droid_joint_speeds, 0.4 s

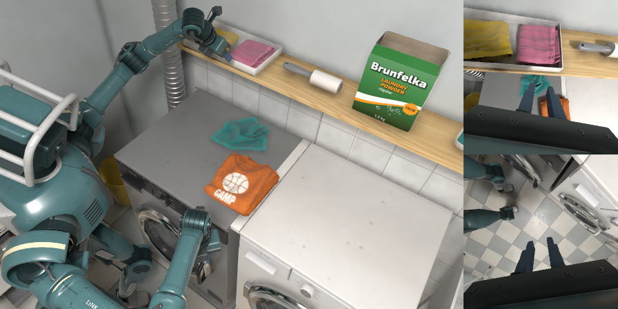R joints 100 44 -100 115 -85 85 -26, 403 -159 1000, 0 -1 -100, 99 10 0, 26. L joints 115 49 -73 78 -116 110 53, 549 402 1314, 49 35 -80, 59 -81 0, 24. Torso joints 423. Base. Camera 414 -638 1998, 10 66 -75, 99 -14 1

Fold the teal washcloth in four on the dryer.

[0.00, 0.00, 0.00, 0.00, 0.00, 0.00, 0.00, 0.77, 0.03, 0.56, -0.28, 0.73, 0.59, -0.20, 0.02, 0.78, 0.000, 0.000, 0.000, 0.000]
